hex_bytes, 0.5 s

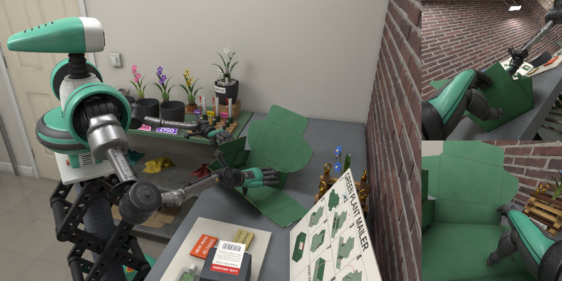R 144 760 1128, 19 82 54, 94 -31 15, 96, tips -5 -3 122, 24 130 107, 0 132 107, -13 131 104, -30 124 84. L 32 713 1299, 40 56 -72, -27 83 49, 65, tips 15 -7 124, 21 -87 126, 4 -87 125, -13 -88 122, -28 -89 109. Base. Camera 1650, -2 45 89, 100 4 0

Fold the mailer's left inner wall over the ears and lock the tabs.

8008008008008008000008008008008008008008008008008008008008008008007637149596507C97C84FD800800800800800800800800800800800800800800800800800800
